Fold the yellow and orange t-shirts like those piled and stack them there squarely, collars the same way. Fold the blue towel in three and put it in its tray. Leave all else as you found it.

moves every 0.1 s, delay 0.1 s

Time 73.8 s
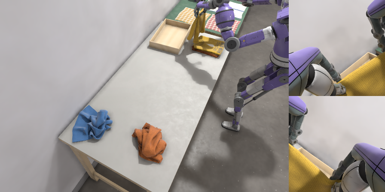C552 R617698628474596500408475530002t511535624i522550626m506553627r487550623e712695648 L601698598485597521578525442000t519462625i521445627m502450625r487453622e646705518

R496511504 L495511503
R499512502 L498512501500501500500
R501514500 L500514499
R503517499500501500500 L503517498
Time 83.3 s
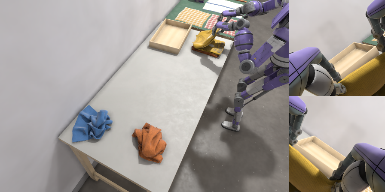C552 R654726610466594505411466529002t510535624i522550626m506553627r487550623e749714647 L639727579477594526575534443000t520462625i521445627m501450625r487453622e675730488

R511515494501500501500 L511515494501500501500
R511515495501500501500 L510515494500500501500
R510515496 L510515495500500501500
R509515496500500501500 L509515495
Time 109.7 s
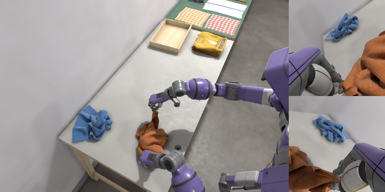C552 R517748422491600501401491511000t514541624i522552626m505551625r488547622e620707421 L505749341492600504589508456000t514458624i522447627m505455623r487453622e569726269

hold
hold
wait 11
R500497502500500501500 L497498501501501501500
R501494505 L493494501
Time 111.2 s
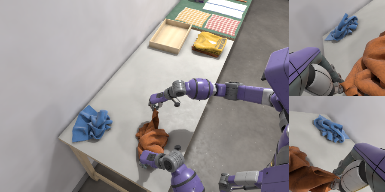C552 R517748422491600501401491511000t514541624i522552626m505551625r488547622e620707421 L505748342492600504589509456000t514458624i522447627m505455623r487453622e569726269

R501490509500500502500 L489489502501502502500
R501486512500501503500 L485486503501503503500
R502483514500501504500 L483484503502504503500
R502481515501501504500 L482481504503504503500
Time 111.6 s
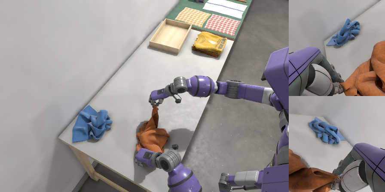C552 R517742427487599501402487512000t514541624i522552626m505551625r488547622e622705424 L499743343489599506587513452000t514458624i522447627m505455623r487453622e565723270

R502481515501501504500 L482480504502504504500
R502479514500501504500 L482480503502504504500
R502479513500501504500 L484479503503504504500
R502479512501501504500 L486479502502504504500
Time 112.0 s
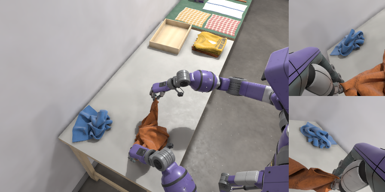C552 R518734433481598502403481513000t514541624i522552626m505551625r488547622e625703427 L491734345484598511583520448000t514458624i522447627m505455623r487453622e560719271

R503478510501501504500 L486478502502504504500
R503477510500501504500 L487477502503504504500
R503478508500501505500 L489477501503504504500
R504477507501501505500 L490477501503503504500
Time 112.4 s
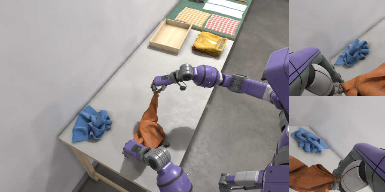C552 R519724437474597504404474514000t514541624i522552626m505551625r488547622e627701430 L485724346479597515578526444000t514458624i522447627m505455623r487453622e556715271

R504477507501501505500 L491476501503503504500
R504475506501501505500 L492475501503502504500
R504475505501501506500 L492475501503502504500e492490497
R503475505501501506500 L492475500504502504500
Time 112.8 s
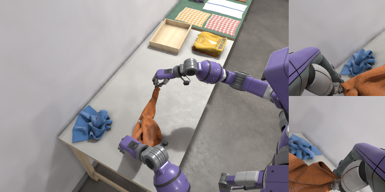C552 R521713440467594506407466515000t514541624i522552626m505551625r488547622e630699432 L481713347474594521574533442000t514458624i522447627m505455623r487453622e553712271

R503475505500501505500e506492506 L493474500504502505500
R503473505500501505500 L494474501504502505500
R503474504501501506500 L495474500503502504500
R503474504501502506500 L495474499503502504500
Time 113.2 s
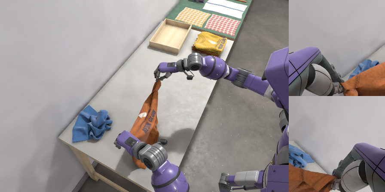C552 R522702442459591507410459516000t514541624i522552626m505551625r488547622e632696434 L478702347468591526570541442000t514457624i522447627m505455623r487453622e550708270

R503474503501502506500 L497473499504502505500
R503473503501501506500 L498474498504502505500
R503475502501500506500 L499475498504501504500
R504475502501500506500 L500475498504500504500
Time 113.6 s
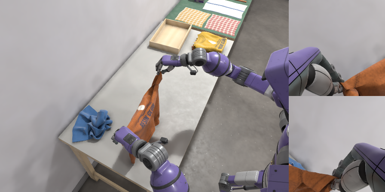C552 R523690443451587510415451517000t514541624i522552626m505551625r488547622e634694436 L477691346463587533566549443000t514457624i522446627m505455623r487453622e548705270

R505474501501500506500 L501474498504500505500
R506474501501500506500 L502474498504500505500
R507475500501500506500 L502475497504500505500
R508475499501500506500 L503475497504500505500
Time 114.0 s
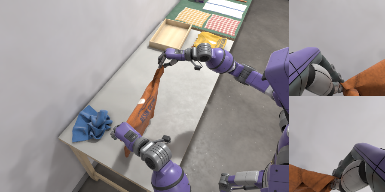C552 R525679444444582511420443516000t514541624i522552626m505551625r488547622e636692437 L478679346457582538562557446000t514457624i522446627m505455623r487453622e547703270

R507477499501500506500 L503477497504500504500
R507479499501500505500 L503479497504500504500
R505484499501500504500 L503485497502500503500
R503489499 L502489498501500502500
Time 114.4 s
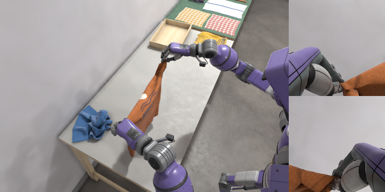C552 R528670443438577512424436515000t514541624i522551626m505551625r488547622e638690438 L479670344452577542558564449000t514456624i522446627m505456623r487453622e546702269

R501495500500500501500
hold
hold
L500500500
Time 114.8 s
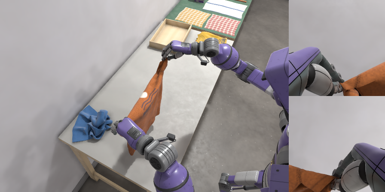C552 R528669443437577512425436515000t514541624i522551626m505551625r488547622e638690438 L479669344452577542558564450000t514456624i523446627m505456623r487453622e546701269

hold
hold
hold
hold
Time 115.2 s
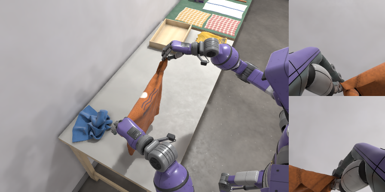C552 R528669443437577512425436515000t514541624i522551626m505551625r488547622e638690438 L479669344452577542558564450000t514456624i523445627m505456623r487453622e546701269

hold
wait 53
R501500499 L503500498
R502500498500499501500 L507500496501500500500
R504500497 L512500494501499501500
